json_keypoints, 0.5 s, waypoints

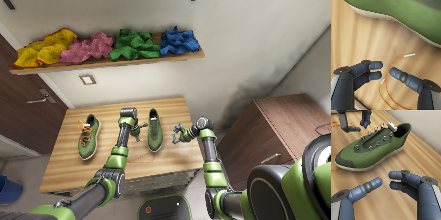R 507 -127 980, 53 49 -70, 80 -55 22, 12, tips 0 -15 129, 12 14 131, -12 14 130. L 574 122 929, 32 7 -94, -92 -20 -33, 13, tips 0 16 130, 12 -14 131, -12 -15 131. Base. Camera 107 -11 1785, 59 -9 -80, -15 -99 0
{"right": {"points": [443.8, -184.9, 1063.9, 494.3, -117.7, 976.7, 520.1, -135.5, 983.9], "thumb": [0.0, -15.3, 129.3], "index": [11.5, 13.8, 130.6], "middle": [-11.5, 13.9, 130.5]}, "left": {"points": [535.8, 114.0, 1042.0, 559.0, 119.1, 923.2, 589.5, 125.8, 934.1], "thumb": [0.0, 15.7, 129.7], "index": [11.5, -14.4, 130.9], "middle": [-11.5, -14.5, 130.9]}, "base": [0.0, 0.0, 0.000]}

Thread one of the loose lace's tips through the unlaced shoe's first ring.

{"right": {"points": [380.6, -182.2, 1020.0, 446.1, -100.9, 958.5, 463.1, -127.9, 949.9], "thumb": [0.0, -15.3, 129.4], "index": [11.5, 14.2, 130.8], "middle": [-11.5, 14.2, 130.7]}, "left": {"points": [536.0, 114.0, 1042.0, 559.2, 119.1, 923.2, 589.7, 125.8, 934.1], "thumb": [0.0, 15.8, 129.8], "index": [11.5, -14.2, 130.4], "middle": [-11.5, -14.6, 130.8]}, "base": [-0.2, 0.0, 0.000]}
